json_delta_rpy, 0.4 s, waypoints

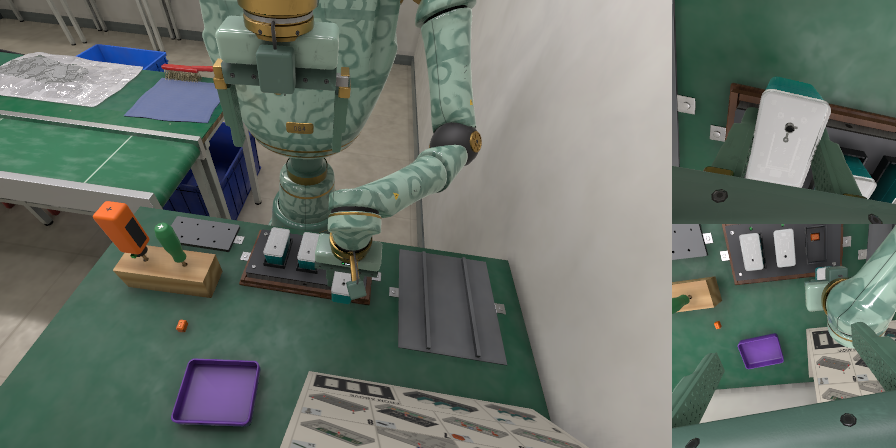R 412 16 414, 0 0 -100, 0 100 0, 110. L 431 109 97, -2 0 -100, -13 -99 0, 42. Base. Camera 736 70 636, -64 3 -76, -2 100 5

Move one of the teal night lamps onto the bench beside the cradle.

{"right": {"position": {"x": -0.7, "y": 0.2, "z": 0.5}, "rotation": {"roll": 0.2, "pitch": 0.3, "yaw": 0.0}}, "left": {"position": {"x": 44.8, "y": -0.2, "z": -29.9}, "rotation": {"roll": -0.2, "pitch": -0.3, "yaw": 0.7}, "grip": 0.29}, "base": {"forward": 0.2, "left": 0.0, "turn_left": 0.0}}
